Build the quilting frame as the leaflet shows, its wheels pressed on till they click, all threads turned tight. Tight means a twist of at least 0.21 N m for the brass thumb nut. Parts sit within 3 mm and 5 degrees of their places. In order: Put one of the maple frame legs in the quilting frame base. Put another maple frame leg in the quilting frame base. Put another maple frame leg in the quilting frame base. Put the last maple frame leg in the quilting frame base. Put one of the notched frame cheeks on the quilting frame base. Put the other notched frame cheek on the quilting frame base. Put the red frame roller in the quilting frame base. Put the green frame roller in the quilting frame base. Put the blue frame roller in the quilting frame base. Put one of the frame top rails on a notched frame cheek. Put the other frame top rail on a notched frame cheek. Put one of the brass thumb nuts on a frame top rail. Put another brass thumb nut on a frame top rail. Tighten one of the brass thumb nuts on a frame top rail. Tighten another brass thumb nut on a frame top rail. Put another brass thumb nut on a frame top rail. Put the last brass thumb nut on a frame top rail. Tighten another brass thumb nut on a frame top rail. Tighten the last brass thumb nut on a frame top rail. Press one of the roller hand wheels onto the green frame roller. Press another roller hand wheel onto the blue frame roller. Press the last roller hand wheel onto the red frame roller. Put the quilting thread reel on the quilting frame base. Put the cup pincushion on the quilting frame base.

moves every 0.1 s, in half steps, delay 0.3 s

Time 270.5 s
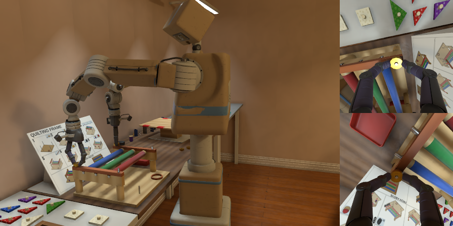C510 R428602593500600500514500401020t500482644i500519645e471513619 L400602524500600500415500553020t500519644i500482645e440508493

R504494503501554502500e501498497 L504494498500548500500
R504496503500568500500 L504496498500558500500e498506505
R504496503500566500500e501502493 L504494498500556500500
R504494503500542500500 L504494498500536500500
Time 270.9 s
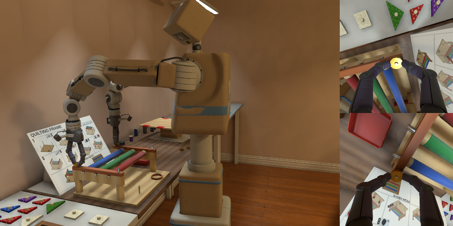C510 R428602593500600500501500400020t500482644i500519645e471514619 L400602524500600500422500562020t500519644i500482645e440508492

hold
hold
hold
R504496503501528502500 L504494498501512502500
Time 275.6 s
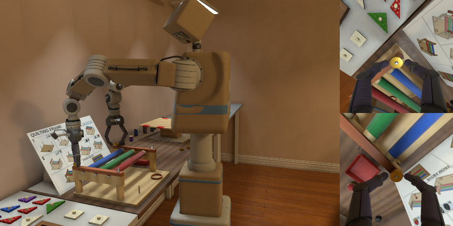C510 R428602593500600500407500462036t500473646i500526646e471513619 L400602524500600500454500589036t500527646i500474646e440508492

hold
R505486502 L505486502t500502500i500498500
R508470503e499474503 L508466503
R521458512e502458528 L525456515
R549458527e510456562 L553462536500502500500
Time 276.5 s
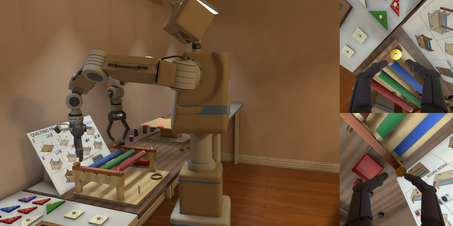C510 R432596595500600500407500462037t500473646i500526646e473506626 L404596527500600500455500589039t500529646i500472646e440503491

R584562546 L579508557500506500500
R575562541 L564506545
R564554536 L542502526501502497500
R550540525 L518498509
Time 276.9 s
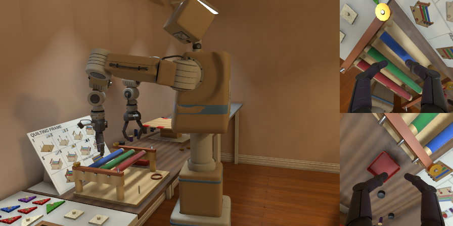C510 R450601607499600500407499462037t500473646i500526646e478507646 L423596542499600500459500591039t500529646i500472646e441502496

R532524516 L506498499
R514508506
R504500500 L501498497
hold
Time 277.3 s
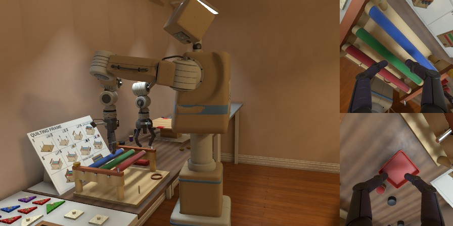C510 R464613614500600500407500462037t500473646i500526646e483516656 L432597548500600500461500592039t500529646i500472646e442503501

hold
hold
hold
R498498496 L500498496
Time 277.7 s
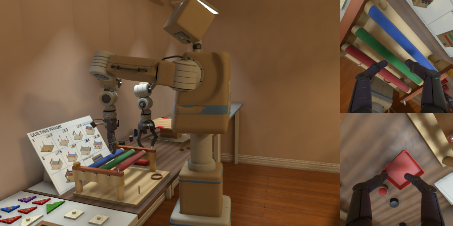C510 R465614615500600500407500462037t500473646i500526646e484517657 L432597548500600500461500592039t500529646i500472646e442503501

hold
hold
hold
hold
B497495495
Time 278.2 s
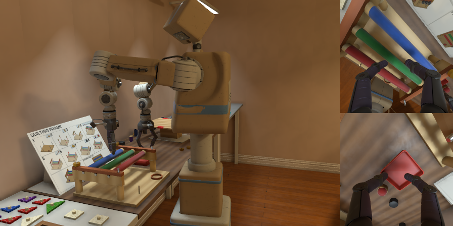C510 R465615615500600500407500462037t500473646i500526646e484517656 L432597548500600500461500592039t500529646i500472646e442503501

B492485484
R505496502 B487474471
B481464460
B477457453
B474453448
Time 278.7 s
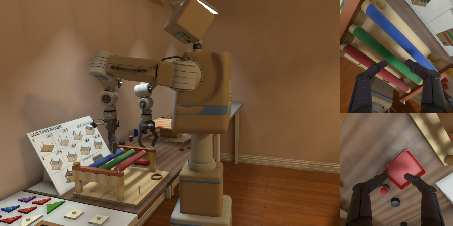C510 R467614617500600500407500464037t500473646i500526646e487517659 L433598551500600500462500593039t500529646i500472646e443503504

B474452447
B475454450
B479460457
B483469465
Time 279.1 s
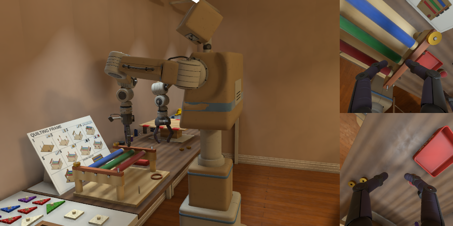C510 R491614640500600500403500476037t500473646i500526646e516517678 L448597579500600500475500597039t500529646i500472646e451503530

B489479476
B494489488
B498491491
B497483483
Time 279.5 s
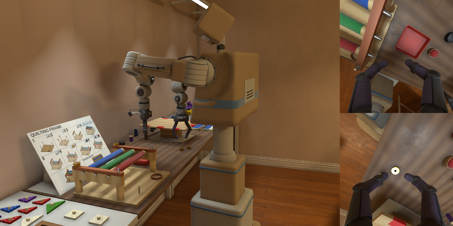C510 R516614659500600499401500489037t500473646i500526646e545517693 L467597604500600500487500599039t500529646i500472646e463503555

B495469470
B492458459
B490450450
B489446446
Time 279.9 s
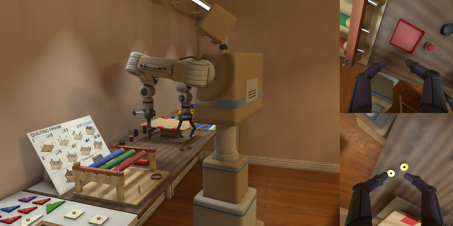C510 R523614663500600500400500493037t500473646i500526646e555517698 L470598610500600500491500600039t500529646i500472646e467503563

B489445446
B490449450
B491456456
B493468467
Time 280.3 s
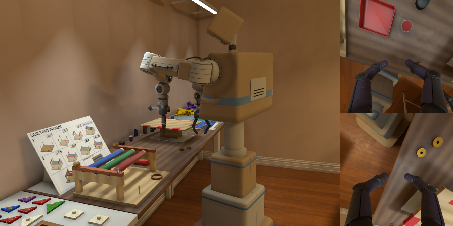C510 R551614684500600500400500507037t500473646i500526646e586517713 L492597639500600500505500600039t500529646i500472646e480503591

R497496493502500499500 B496480480
R495496494
hold
hold
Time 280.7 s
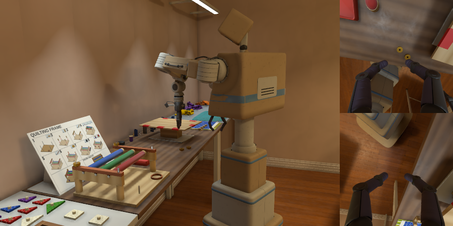C510 R577615699499600500402500519037t500473646i500526646e615517723 L513597661500600500518500598039t500529646i500472646e495503615

hold
hold
hold
hold
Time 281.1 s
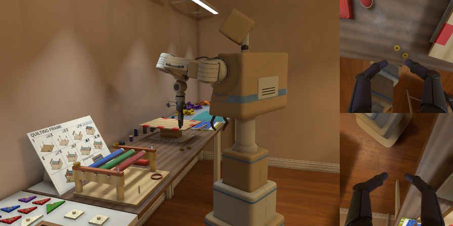C510 R579614699500600500402500521037t500473646i500526646e617517723 L514598662500600500519500598039t500529646i500472646e496503617

hold
L500516496
L501540497
L499568498
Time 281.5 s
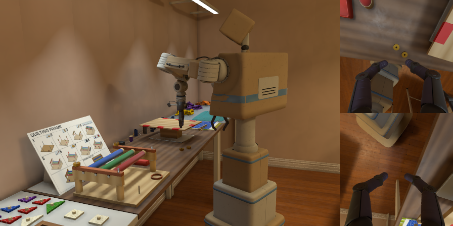C510 R579614700500600500402500521037t500473646i500526646e618517724 L515597663500600500519500598039t500529646i500472646e497503618

L499588498
L498596496
L498592496
L498576496
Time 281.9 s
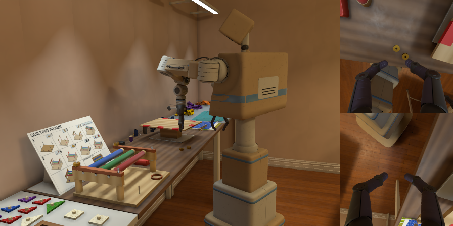C510 R579614700500600500402500521037t500473646i500526646e618517724 L515605663500600500519500598039t500529646i500472646e497509619

L499552498
L499524498
hold
hold
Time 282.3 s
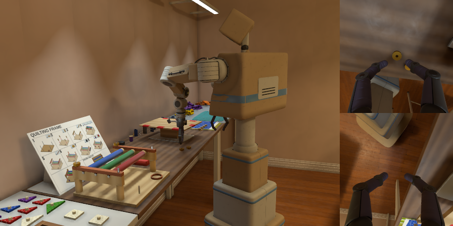C510 R579614700500600500402500521037t500473646i500526646e618517724 L514624663500600499519501598039t500529646i500472646e501522621

hold
hold
hold
L503496496
hold
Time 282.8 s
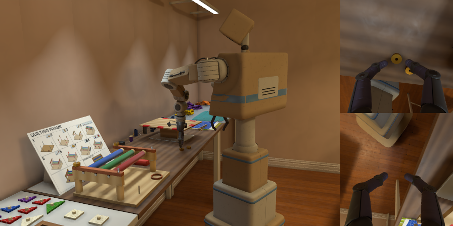C510 R579614700500600500402500521037t500473646i500526646e618517724 L514628663500600500519500598039t500529646i500472646e502525621

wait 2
L501514497500504500500
L502528499500506500500
L504532498
L501526497502502499500
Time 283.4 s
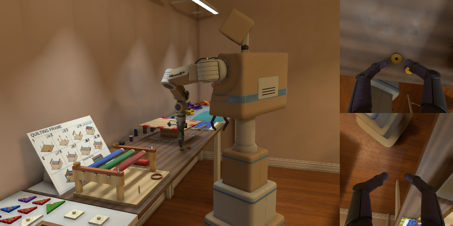C510 R579614700500600500402500521037t500473646i500526646e618517724 L514628663500600500519500598039t500529646i500472646e502525621

L500514496
L500504496
hold
hold
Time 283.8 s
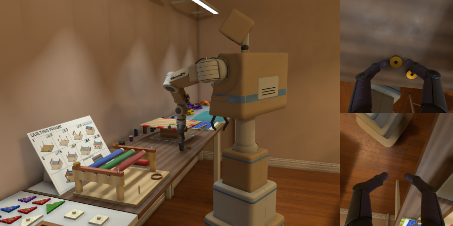C510 R579614700500600500402500521037t500473646i500526646e618517724 L515634663500600500522500598039t500529646i500472646e504529622

Lt500496500i500505500
hold
Lt500496500
Lt500496500i500505500
Lt500496500i500504500
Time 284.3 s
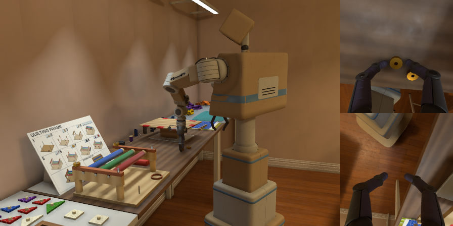C510 R579614700500600500402500521037t500473646i500526646e618517724 L515635663500600500522500598038t500528646i500473646e504530621

Lt500496500i500504500
Lt500501500i500501500
Lt500493498i500512496
Lt500485494i500523490
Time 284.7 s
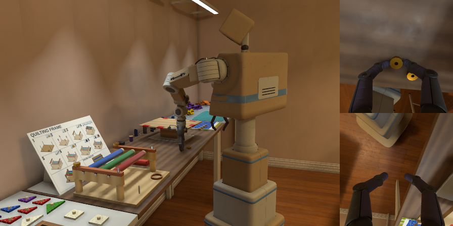C510 R579614700500600500402500521037t500473646i500526646e618517724 L514635663500600500522500598027t500523646i500478647e504530621

Lt500478491i500530485
Li500528486
Li500529487
hold
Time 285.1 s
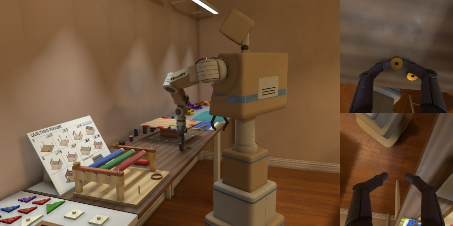C510 R579614700500600500402500521037t500473646i500526646e618517724 L514635663500600500522500598023t500521646i500481646e504530621

hold
R511494508500504500500t500499500i500502500 L497474495
R524492522500508500500 L495452494500496500500
R540488541500512500500 L491446491500474500500
